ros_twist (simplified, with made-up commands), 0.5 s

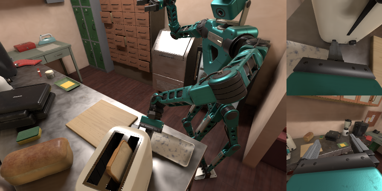R 447 -294 489, 93 36 -7, 37 -89 26, 94. L 530 391 37, 41 66 -63, 85 -53 0, 0. Camera 541 773 589, -4 -80 -59, -99 10 -6

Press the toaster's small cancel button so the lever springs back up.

right_twist: {linear: {x: 0.000, y: 0.000, z: 0.000}, angular: {x: 0.00, y: 0.00, z: 0.00}}
right_gripper: {position: 0.094}
left_twist: {linear: {x: -0.034, y: -0.065, z: 0.053}, angular: {x: -0.01, y: 0.01, z: 0.00}}
left_gripper: {position: 0.000}
